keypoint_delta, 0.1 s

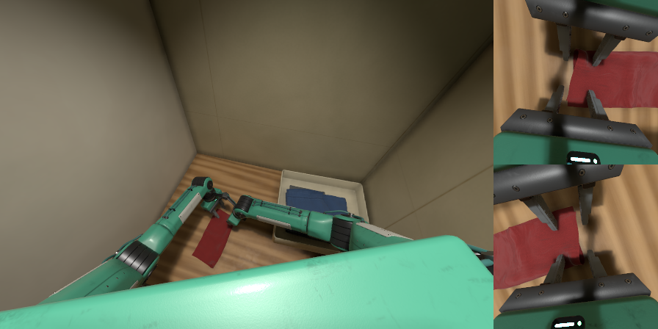R -70 890 359, -30 94 14, 49 3 87, 46. L -135 887 394, 28 94 -17, -48 -2 -88, 46. Base. Head -9 52. Camera 906, 0 79 62, 100 0 0

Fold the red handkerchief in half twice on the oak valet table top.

R501501500500500500500500500 L501502499 B500500500 E501501
